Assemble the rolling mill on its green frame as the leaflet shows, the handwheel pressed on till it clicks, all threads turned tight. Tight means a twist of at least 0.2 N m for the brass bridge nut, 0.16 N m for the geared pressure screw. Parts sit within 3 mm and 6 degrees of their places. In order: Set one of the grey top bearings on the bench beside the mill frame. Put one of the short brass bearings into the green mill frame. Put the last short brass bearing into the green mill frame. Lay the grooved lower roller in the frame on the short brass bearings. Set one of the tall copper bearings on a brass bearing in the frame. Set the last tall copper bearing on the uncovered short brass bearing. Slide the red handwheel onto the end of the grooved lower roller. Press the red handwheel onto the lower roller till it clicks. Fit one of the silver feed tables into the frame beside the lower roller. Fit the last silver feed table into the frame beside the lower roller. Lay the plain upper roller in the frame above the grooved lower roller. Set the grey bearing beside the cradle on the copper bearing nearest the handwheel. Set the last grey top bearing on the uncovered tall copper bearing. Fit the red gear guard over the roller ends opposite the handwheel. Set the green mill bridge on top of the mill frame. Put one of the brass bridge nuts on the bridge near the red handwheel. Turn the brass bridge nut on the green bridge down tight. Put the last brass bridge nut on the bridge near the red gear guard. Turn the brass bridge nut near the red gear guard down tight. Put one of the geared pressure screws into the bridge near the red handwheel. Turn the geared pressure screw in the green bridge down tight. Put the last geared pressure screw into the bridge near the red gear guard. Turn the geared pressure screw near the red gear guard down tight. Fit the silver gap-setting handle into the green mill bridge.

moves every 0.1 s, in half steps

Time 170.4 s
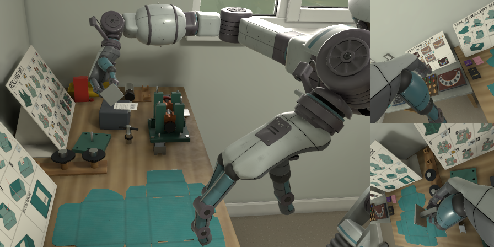C527 R445622543549529418442582494000t520549651i533574654m508564652e545583615 L525590365500600500593500537119t521514652i530370654m506370654e646510314

R538494525472518477500
R541490525473518478500
R539490527477514483500e551506522 Le502500499
R537490524482512486500
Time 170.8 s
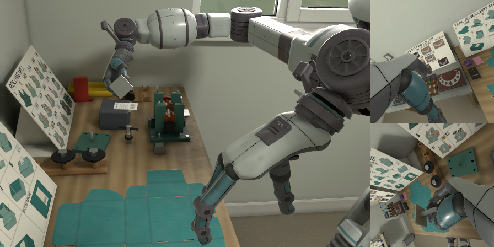C527 R453619548541507409453587485000t520549651i533574654m508564652e556583620 L525590365500600500593500537119t521514652i530370654m506370654e646510314

R531492518485508489500
R524496516489506491500
R512496508
Rt514524489i496474488m500499500
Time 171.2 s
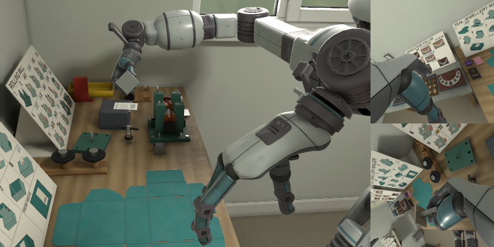C527 R457618551537499407457589482000t520549651i534574654m508564652e563583622 L525590365500600500593500537119t521514652i530370654m506370654e646510314

hold
hold
Rt512522491i490477489m500492495
R500500497 B500500499
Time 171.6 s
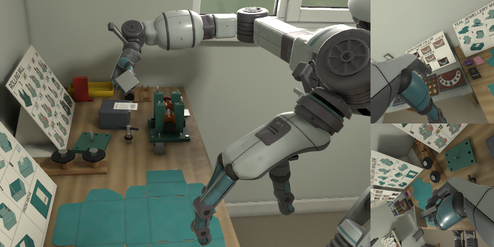C527 R457618551538499407457589482000t521550651i533574654m508562651e562583622 L525590365500600500593500537119t521514652i530370654m506370654e646510314

R499500493i492475489m500495497 B500499498
R498498486t513524490i499475490m500498499 B501498496
R495498483498498501500 B501498495
R494500478500496500500t509525489i499474489m500501501 B501497493
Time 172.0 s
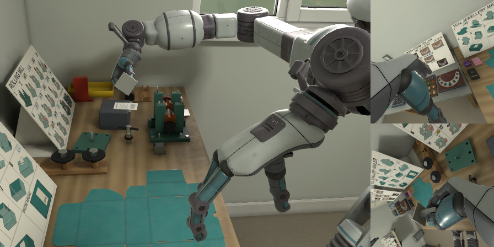C527 R457618551537499407457588482000t525548652i534575655m508560650e563583623 L523590367500600499593500536119t521514652i530370654m506370654e644510315

R493500471500496500500i495473488 B501497492
R494500468500496500500 B501496490
R492500464499496498500 B501495489
R491500460499496498500t507526489i503474490m500501500 B501495487
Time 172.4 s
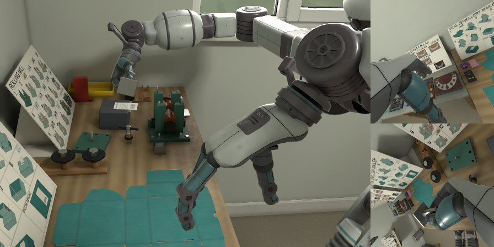C527 R457618550537498407458589481000t527547652i526575654m508559650e562583625 L519590372500600499594500533119t521514652i530370654m506370654e638510316

R490500455500494500500 B501495486
R489500451500494500500t503526489i502474489 B501494485
R489498445498494501500t502524490i499476490m500496497 B502493484
R488500444498494501500 B502493483
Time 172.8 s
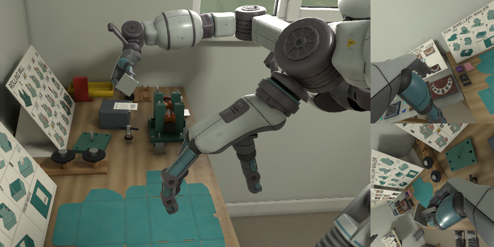C527 R457618550538498407457588481000t524549652i533575655m508559649e561583628 L513590380500600499596500528119t521514652i530370654m506370654e630510318

R487500440500492500500i498475489m500499499 B502492481
R486500435500492500500t506525490i495473489m500499501 B502492480
R487498434500492500500t506524490i494475490m499497499 B502492479
R487500431500492500500 B502492479
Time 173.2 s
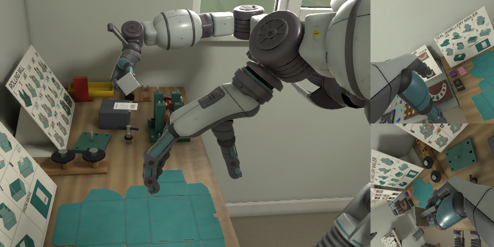C527 R457618550538499407457588481000t522549652i535574655m508558649e560584632 L506590391500600499597500522119t521514652i530370654m506370654e619510322

R485498428500492500500 B502491478
R484500427500492500500 B502491478
R484500427500492500500e450494480 B503490477
R487500424500490500500 B503490476
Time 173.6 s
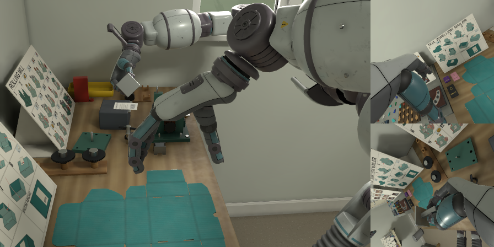C527 R456618549538499407457589481000t522549652i533575655m507557649e559584637 L498590403500600499599500516119t521514652i530370654m506370654e607510327

R485498423500490500500 B502490476
R484502421500492500500 B502490476
R484496421498492501500 B503490476
R485498423500490500500 B503491475
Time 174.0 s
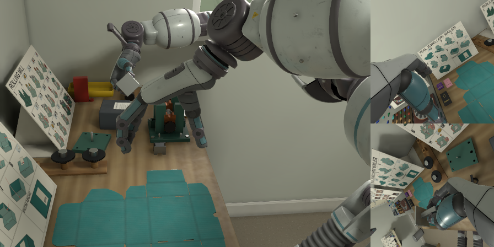C527 R456618549538499407457588481000t522549652i533575655m507557649e557584641 L492590417500600499600500508119t521514652i530370654m506370654e594510333

R484500421500490500500e445498474 B502491476
R484500421500492500500e444496472 B502490476
R487498421500492500500e448498474 B502490476
R485498425500492500500e447500472 B503490476
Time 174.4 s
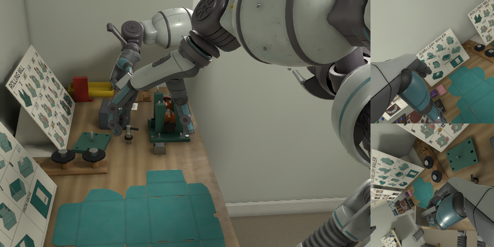C527 R457618549538499407458589481000t522549652i533575655m507557649e556583645 L486590432500600499600500501119t521514652i530370654m506370654e582510340

R486502427500490500500e445502471 B503490477
R484496427498490501500e448498471 B502491478
R485502428500492500500 B502491478
R489500430500492500500 B502492478
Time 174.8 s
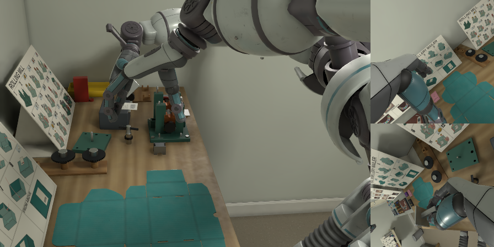C527 R456618549538499408457589481000t522549652i533575655m507557649e554584648 L481590445500600499600500494119t521514652i530370654m506370654e571510348

R490498434500492500500 B502492479
R487498437500494500500t507523491i496474489m500497499e458500476 B502492481
R487498440498494501500e456496474 B502492482
R488500444500494500500 B502493483
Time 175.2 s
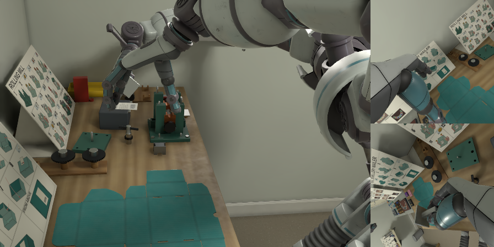C527 R456618549538499408457588481000t522548652i530575655m507557649e553584650 L479590457500600499599500488119t521514652i530370654m506370654e562510354

R489498448500494500500t507524490i499473488m500499499 B502494483
R492500451500494500500 B501494485
R492498454500494500500 B501494486
R493498458500496500500t507524490i489477490m500496498e471496483 B501495488
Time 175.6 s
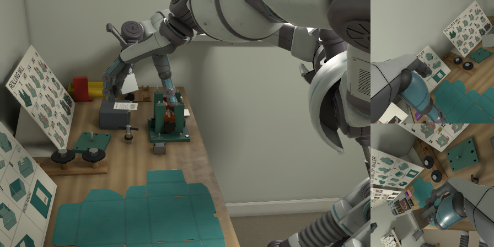C527 R456618548538499408457589481000t521550652i542569653m507558649e553584652 L477590467500600500599500483119t521514652i530370654m506370654e555510360

R492500464500496500500e476496484 B501495489
R494500468t509524491i488477490e481500487 B501496490
R495498473498498501500e482500489 B501497491
R497500479500498500500 B501497493
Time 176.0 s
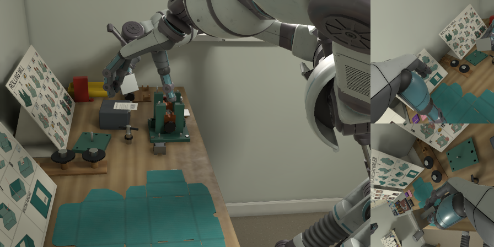C527 R456618549538499407457588481000t521550652i542569654m508557649e553584653 L476590473500600500598500481119t521514652i530370654m506370654e551510364

R497498484500498500500t510525490i487477489 B501498495
R498496489 B501499496
R499500493
Rt512525489
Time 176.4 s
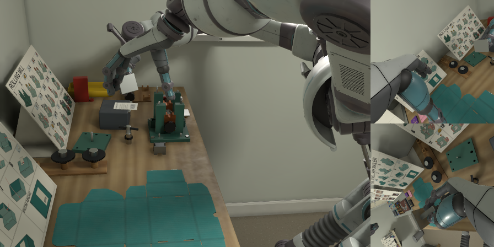C527 R456618549537499407457588482000t522550652i542569654m508557649e553584653 L476590475500600500598500480119t521514652i530370654m506370654e549510366

R500500497500498500500
Ri486476488
hold
Rt513525489
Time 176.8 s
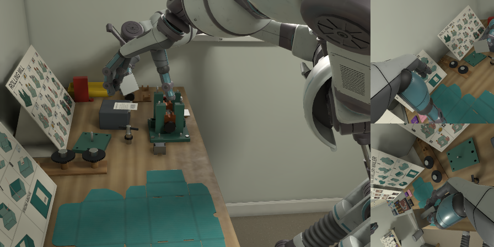C527 R456618548538499408457588481000t522549652i539571655m508557649e552584653 L476590474500600500598500480119t521514652i530370654m506370654e549510366

hold
hold
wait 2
Li501500500m501500500
Li503500500m502500500
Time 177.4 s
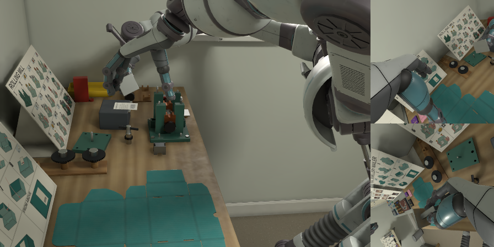C527 R456618548538499408457588481000t522549652i539571655m508557649e552584653 L476590474500600500598500480119t521514652i531371654m506370654e549510366

Li503500500m503500500
hold
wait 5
L500498497
L499498493501498502500
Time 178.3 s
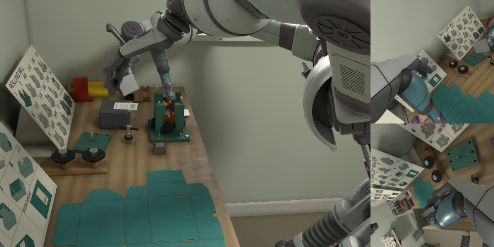C527 R456618548538499408457588481000t522549652i539571655m508557649e552584653 L476590474500600500598500480119t521514652i533371654m509370654e549511366

L495496488501496502500
Rt514526488i489473487 L495496486503494500500
L494494481504494502500e516504488
L493492477504492502500e521504487
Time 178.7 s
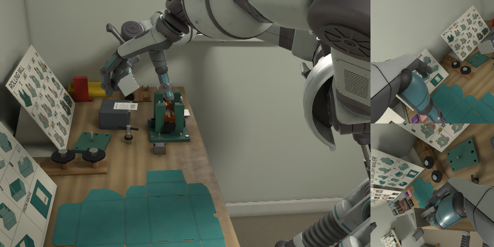C527 R456618548538499408457588481000t523549653i537572655m508556649e552584653 L474589471499600502599502483119t521514652i533371654m509370654e551512363

Ri492473488 L493490474504492502500e520508483
L493490471505490503500e521512479
Ri495473488m500498499 L491490465505488503500e524514479
Rt510528488i501473488 L491492463505488503500e526518478
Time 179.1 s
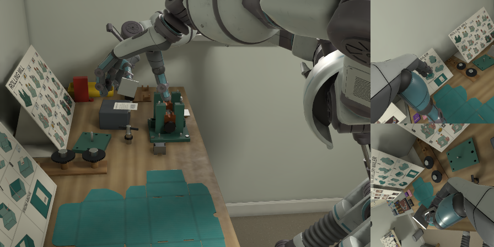C527 R456618548538499408457588481000t529547653i528575656m507554647e552584653 L472587465496600506600504491119t521514652i533371654m509370654e556515359

Rt504528489i501473489 L490490461507488502500e527520473
Rt502527489i497472488 L491488460508486503500e529520472
L493490458508486503500e529524472
L493494456510486502500e529528472
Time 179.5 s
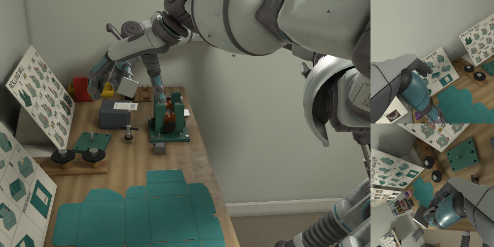C527 R456618548538499408457588481000t527547653i529575656m508554647e552584653 L470584456494599512600506501119t521514652i533371654m509370654e562520352

L491494457511484504500e530532471
L491494457511484504500e529536469
Rt504527489 L493498456513484502500e527540471
L493500458513484502500e526542469
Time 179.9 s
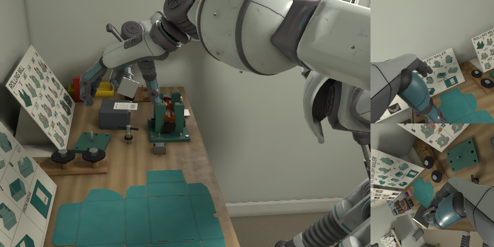C527 R456618548538499408457588481000t526547653i529575656m508554647e552584653 L468583447490597521599508514119t521514652i533371654m509370654e569529345

Rt503527489 L494502460513486502500e524544473
L494504463514486501500e522548473
L494504466515486502500e520552474
L492508470517486501500e516554476
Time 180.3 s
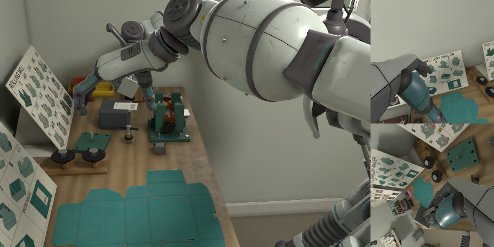C527 R456618548538499408457588481000t525547653i529575656m508554647e552584653 L466584439485594531597507525119t521514652i533371654m509370654e574540339

Rt503526489 L492510475517488501500e510556478
L493512480516488500500e505554482
L491514484516488500500e501558483
L489516491517490501500e497560487
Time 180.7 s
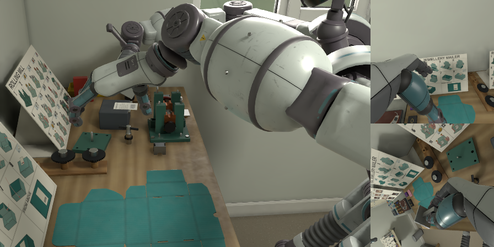C527 R456618548538499408457588481000t523548653i529575656m508554648e552584653 L464586435482589542594502535119t521514652i533371654m509370654e575554334

L490514498517492501500e492562488
L490516504517492498500e484566490
Rt503526490 L488516511517494498500e479562494
L488518516516496500500e477558499
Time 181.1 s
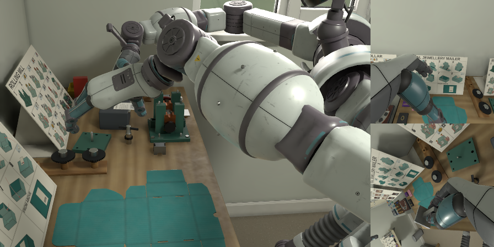C527 R456618548538499408457588481000t523548653i529575656m508554648e552584653 L462589436480583553592497540119t521514652i533371654m509370654e572567332

L487514522516496500500e470558502
L488512529514496498500e464558505
Rt502526490i500472488 L487510533514498498500e460552509
L486514539514500498500e457552509
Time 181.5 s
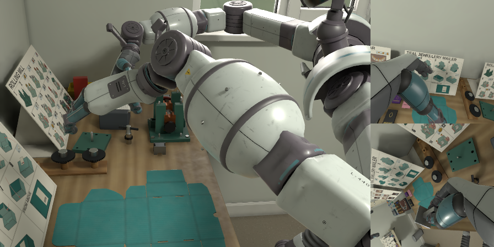C527 R456618548538499408457588481000t522548653i528575656m508554648e552584653 L459592442480576561591491541119t521514652i533371654m509370654e565579333

L486506544513502499500e455544513
L487504549511502501500e454538514
Rt501526489 L490504552510502499500e451530519
L492502555510502499500e451530519
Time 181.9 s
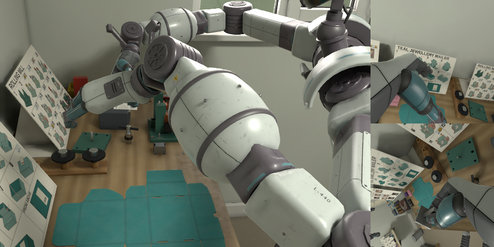C527 R456619548538499408457589481000t522547653i525575655m507553647e552584653 L456593453481571568591487539119t521514652i533371654m509370654e555588337

Rt500525489 L491496556508504501500e450520522
L495500558507504499500e449520524
L495494558507504499500e449512526
L498498558506504500500e452512524
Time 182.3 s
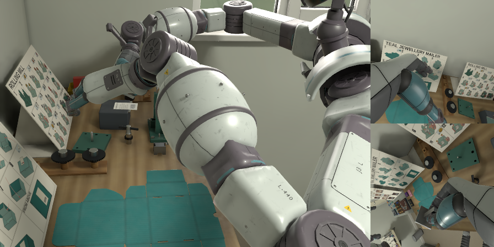C527 R456618548538499408457588481000t522547653i525575655m507553647e552584653 L455592466484567573592484536119t521514652i533371654m509370654e543592342

Rt499525490 L498494558504504502500e452502527
L499492557503504500500e453498525
L499490554503506500500e456496525
Rt498525490 L502492551503506500500e460496524
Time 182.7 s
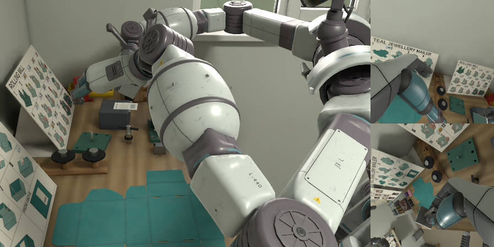C527 R456618548538499408457588481000t522547653i525575655m507553647e552584653 L455590478486565575593484532119t521514652i533371654m509370654e533593348

L504490550501504502500e462494523
L504492547501504502500e464492523
Rt497525490 L504494544501504502500e467490523
L504492541500504503500e467488526
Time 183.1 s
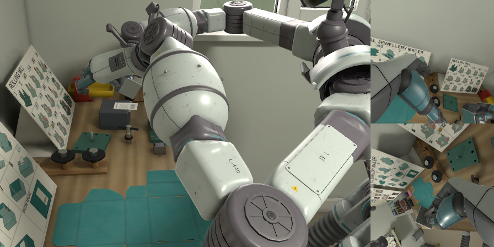C527 R456618548538499408457588481000t521547653i525575655m507553647e552584653 L455589489488564576594484529119t521514652i533371654m509370654e525591353

L505492539e469486525
Rt496525490 L506494534498502501500e473486521
L505492530498504501500e478486517
L505494527e481488514
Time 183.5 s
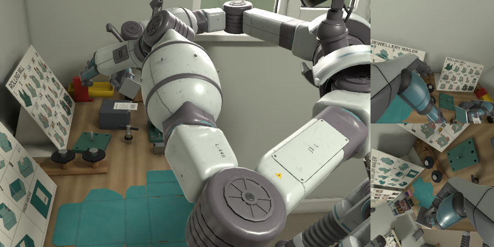C527 R456618548538499408457588481000t521547653i525574655m507553647e552584653 L456587496489565575595486527119t521514652i533371654m509370654e519588358

L504496523500502503500e483490515
Rt495525490 L503494519e488490511
L503496516e489490509
L503498513500502500500
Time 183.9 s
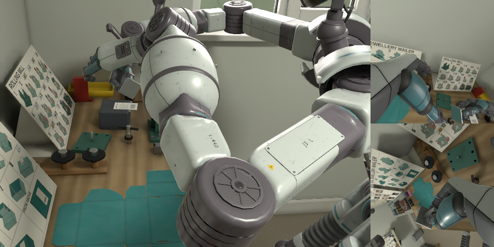C527 R456618548538499408457588481000t521547653i525574655m507553647e552584653 L457586501489565575596487526119t521514652i533371654m509370654e516585361

L502498509
L501498504
hold
Rt494525489i504473489 L500500500
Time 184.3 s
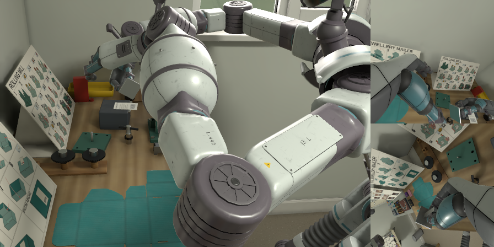C527 R456618548538499408457588481000t521547653i525575655m507553647e552584653 L457586502489565575596487525119t521514652i533371654m509370654e515585362

hold
Ri501475490
Rt494525490i495481493m500498500 Lt500499500i501504501m500501500
R497500500500502500500t495525490i493483494 L497510505502500499500t500496501i501507501m500505500
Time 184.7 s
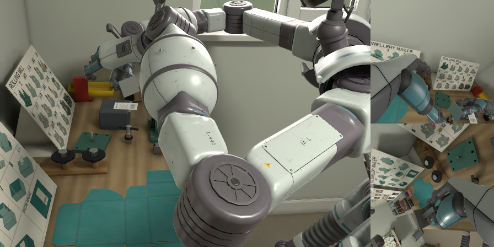C527 R456618548538499408457588481000t521549652i539571655m508555648e552584653 L457586502489565575596487525119t521513652i533372654m509370654e515585362

R494500500500504500500e500512500 L492524509506498498500t500493501i500509500m500508500
R490500501500506500500i493480492m500497499e504518502 L486538515512498495500t500491501i500510500m500510500
R484500503500510500500e505516503 L483548520517496493500t500490500i500510500m500510500
R479498503499514498500t505532486i493479492 L480558523528494486500t500490500i500510500m500510500
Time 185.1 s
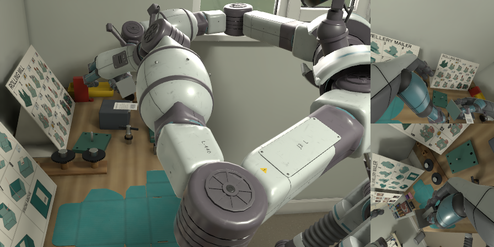C527 R454618549534499406456588484000t521549653i538572656m508555649e553587653 L455593506490559580595481525099t522503653i534385655m509382654e514590362

R476498503499516498500m499496499 L479564524538492480500t500490500i500505500m500510500
R474498501500516500500t501530487 L478562527544490477500t500494500i500505500m500505500e513552494
R474500501500516500500i493477491 L480560528545490476500t500495500m500505500
R477500501500514500500m499496498 L481560533542492479500t500498500i500501500m500501500
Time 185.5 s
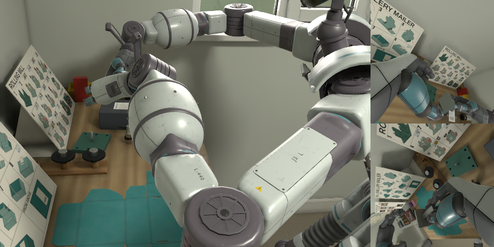C527 R448618549523499403455589489000t522550653i537573656m508554649e553587654 L450605512493533594588458522081t522493653i534393655m509391654e516602362

R481500503500512500500 L482558540535494482500t500488500i500505500m500506499
R486498502498510501500 L484546543525494486500t500498500i500501500m500502500
R489498502498508501500 L490530543515496492500
R496500501500504500500t503529488 L493516538507498496500e481524530
